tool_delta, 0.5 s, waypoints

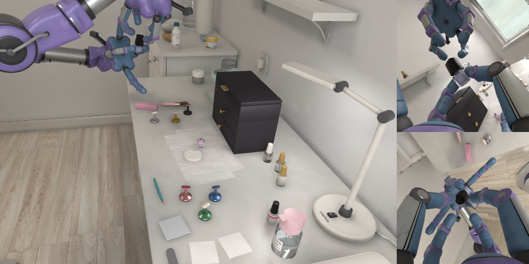R -158 246 982, -28 81 53, -85 6 -53, 45, tips 0 -32 179, 33 0 179, 0 33 179, -33 0 179. L -183 320 1022, 61 -40 -69, -77 -7 -64, 18, tips 0 18 177, 140 0 161, 0 -20 178, -139 0 161. Camera 608, 3 53 85, 100 -6 0

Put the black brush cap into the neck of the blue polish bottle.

R481494504476524406501t500500500i500500500m500500499r500500500 L502500498500500500485t500473481i500500500m500541467r499500499
